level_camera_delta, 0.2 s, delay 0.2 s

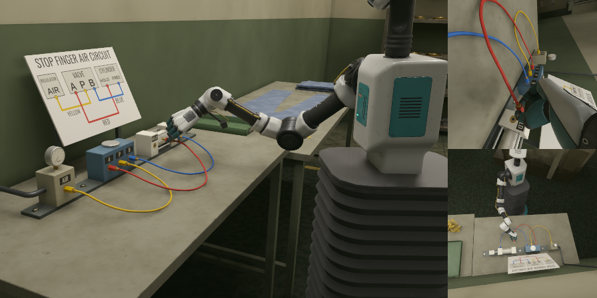R -187 463 1498, -63 72 31, -42 3 -91, 4, tips 15 33 124, 16 59 125, 6 45 63, -10 43 56, -22 41 51. Base. Camera 557, 1 31 95, 100 -3 0

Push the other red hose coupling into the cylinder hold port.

R498499499500498500496t501507498i501494498m500500500r500500500l501499501 B500500500
